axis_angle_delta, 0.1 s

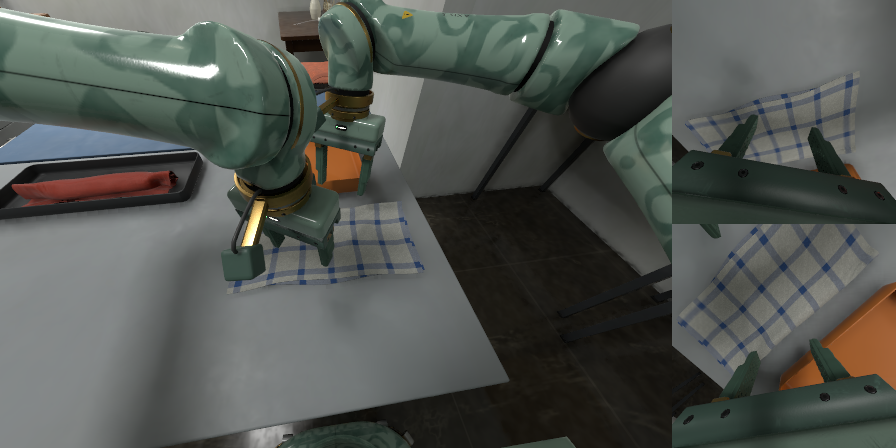R 572 -57 70, -15 8 -99, 50 87 0, 70. L 434 21 71, 9 -5 -99, 50 87 0, 70. Base. Camera 249 -9 347, 62 -7 -78, -11 -99 0

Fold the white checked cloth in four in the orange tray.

right position: -0.8 1.5 -0.5; rotation: 0.07 0.11 0.99 9.1
left position: -0.5 -1.4 -0.5; rotation: -0.06 -0.04 1.00 9.0
base: 0.0 0.0 0.0
